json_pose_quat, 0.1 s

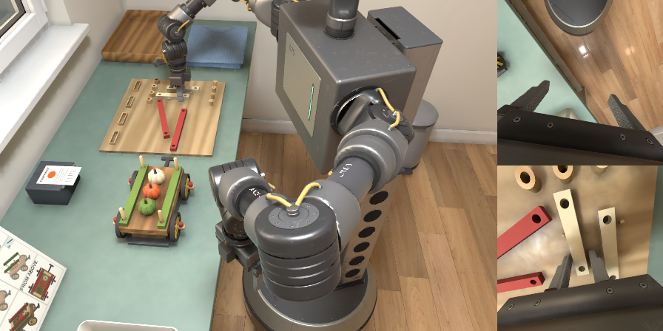R 375 -591 786, 0 0 -100, -33 -94 0, 34. L 364 298 940, 0 0 -100, -41 91 0, 110. Base. Camera 471 764 1761, -18 -67 -72, -96 27 0
{"right": {"position": [0.375, -0.591, 0.786], "rotation": [0.001, 0.986, -0.166, 0.000], "gripper": 0.034}, "left": {"position": [0.364, 0.298, 0.940], "rotation": [0.001, -0.207, 0.978, -0.002], "gripper": 0.110}, "base": [0.000, 0.000, 0.000]}

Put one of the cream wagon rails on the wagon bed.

{"right": {"gripper": 0.000}}
